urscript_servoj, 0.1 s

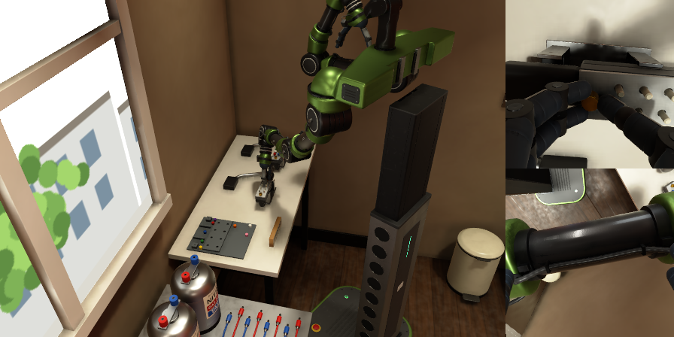R joints -5 79 126 -4 114 2, 276 -198 1626, 0 0 -100, 100 0 0, 126, tips 0 -75 146, 12 74 147, -12 74 147. L joints -26 37 43 -23 -111 -38, 580 24 953, 1 -2 -100, -48 88 -2, 6, tips 0 15 145, 12 -7 146, -12 -8 146. Torso joints 815. Base. Camera -663 1274 2261, 60 -56 -58, -71 -70 -5
servoj([-0.0914, 1.3840, 2.2040, -0.0646, 1.9983, 0.0433]) # right
rq_move(0) # right
set_thumb([0.000, -0.075, 0.146]) # right
set_index([0.012, 0.074, 0.147]) # right
set_middle([-0.012, 0.074, 0.147]) # right
servoj([-0.4487, 0.6430, 0.7443, -0.4024, -1.9296, -0.6611]) # left
rq_move(244) # left
set_thumb([0.000, 0.015, 0.145]) # left
set_index([0.012, -0.007, 0.146]) # left
set_middle([-0.012, -0.008, 0.146]) # left
set_torso([0.815])
set_base([0.000, 0.000, 0.0000])

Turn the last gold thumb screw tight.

servoj([-0.0909, 1.3846, 2.2046, -0.0644, 1.9970, 0.0430]) # right
servoj([-0.4673, 0.6078, 0.8084, -0.4945, -1.8792, -0.8461]) # left
rq_move(255) # left
set_thumb([0.000, 0.010, 0.143]) # left
set_index([0.012, -0.004, 0.144]) # left
set_middle([-0.012, -0.003, 0.144]) # left
set_base([0.000, 0.000, 0.0003])
